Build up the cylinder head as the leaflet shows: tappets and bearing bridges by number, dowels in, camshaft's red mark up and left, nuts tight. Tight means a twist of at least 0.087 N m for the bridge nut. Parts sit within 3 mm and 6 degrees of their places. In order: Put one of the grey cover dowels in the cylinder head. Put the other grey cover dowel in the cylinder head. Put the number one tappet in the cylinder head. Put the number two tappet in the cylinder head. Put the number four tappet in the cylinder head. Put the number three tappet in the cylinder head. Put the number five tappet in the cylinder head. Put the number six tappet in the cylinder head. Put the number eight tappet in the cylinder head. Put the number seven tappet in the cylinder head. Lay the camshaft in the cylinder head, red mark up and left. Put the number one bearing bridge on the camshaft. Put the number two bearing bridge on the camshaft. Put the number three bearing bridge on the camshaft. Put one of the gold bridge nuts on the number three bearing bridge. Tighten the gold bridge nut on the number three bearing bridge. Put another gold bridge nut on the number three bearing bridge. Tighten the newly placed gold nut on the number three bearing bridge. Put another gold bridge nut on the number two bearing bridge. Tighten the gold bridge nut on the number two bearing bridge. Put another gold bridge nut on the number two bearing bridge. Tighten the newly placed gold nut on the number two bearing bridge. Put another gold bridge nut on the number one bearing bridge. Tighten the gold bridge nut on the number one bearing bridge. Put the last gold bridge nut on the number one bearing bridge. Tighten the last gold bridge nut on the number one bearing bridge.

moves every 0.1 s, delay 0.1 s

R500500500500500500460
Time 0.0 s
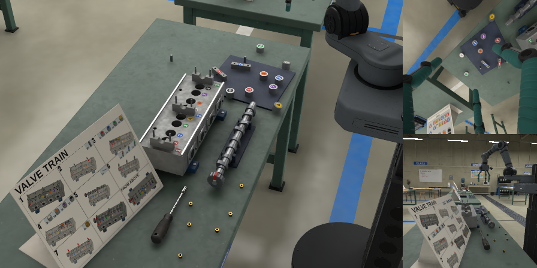C542 R576746703500600500466500406128e596653652

R495509504500500500460
R488522509500500500460
R481533514500500500460
R478539517500500500460
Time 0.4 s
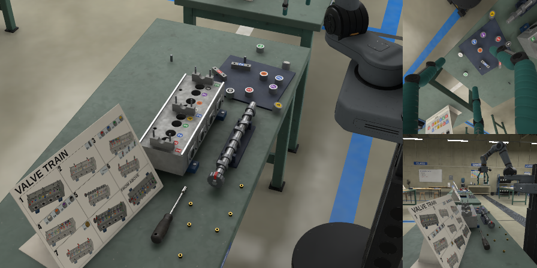C542 R572755707500600499466499406107e592657658

R477541517501500500460
R477541518501500501460
R477541518501500501460
R476541518502500501460
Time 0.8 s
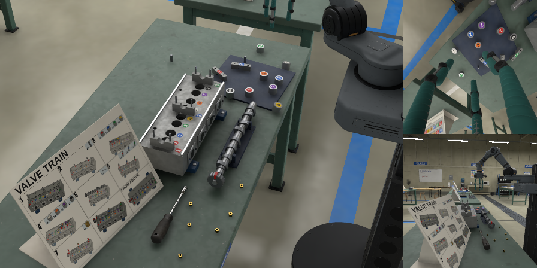C542 R562773714501600498466499406070e583668671

R476541518502500501460
R476541517501500501462
R476541518
R477541519
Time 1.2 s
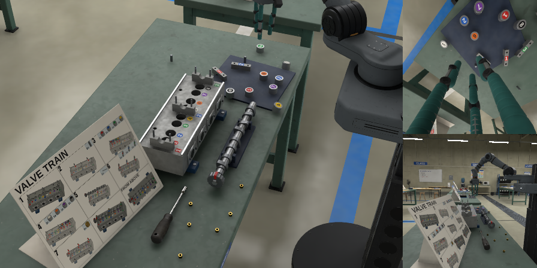C542 R551792721501600498466499406034e574683681

R477541518
R477539517
R482535514
R488529510
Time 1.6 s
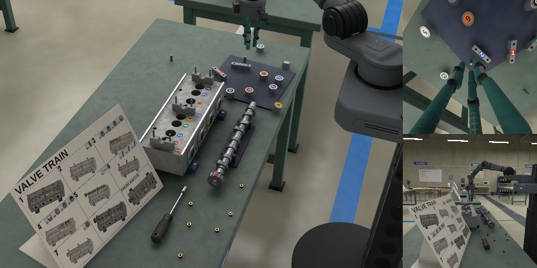C542 R542809728501600498466499406023e568703687

R494518506
hold
R499500501
hold
